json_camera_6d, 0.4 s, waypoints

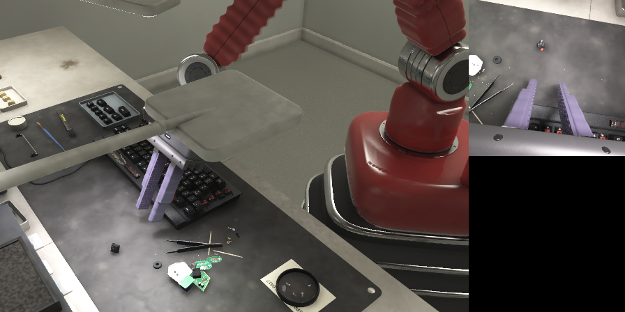R -159 100 890, -38 88 28, -64 -47 62, 34. Camera 651, 1 -80 -60
{"arm": {"position": [-0.159, 0.100, 0.890], "rotation": [-0.672, -0.059, -0.738, -0.636, -0.466, 0.616], "gripper": 0.034}}

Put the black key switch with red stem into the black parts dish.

{"arm": {"position": [-0.166, 0.081, 0.860], "rotation": [-0.411, -0.284, -0.866, -0.824, -0.291, 0.486], "gripper": 0.034}}
